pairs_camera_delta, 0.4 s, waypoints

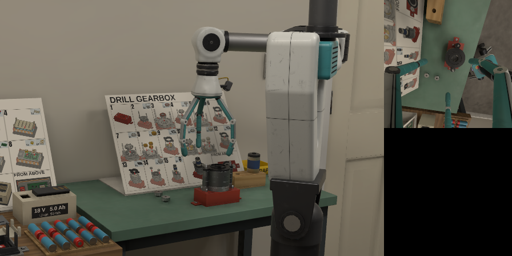R 33 58 1686, -4 98 17, 21 18 -96, 123, tips 0 -68 200, 59 34 200, -59 34 200. Base. Camera 500, 4 -98 -18

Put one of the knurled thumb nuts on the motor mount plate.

position x=-41 y=+20 z=-7 rotation rx=+1.5 ry=-40.0 rz=-7.0 grip=-34 thumb thumb_x=+0 thumb_y=+18 thumb_z=+0 index index_x=-16 index_y=-9 index_z=+0 middle middle_x=+16 middle_y=-10 middle_z=+0 | base forward=+0 left=+0 turn_left=+0.0
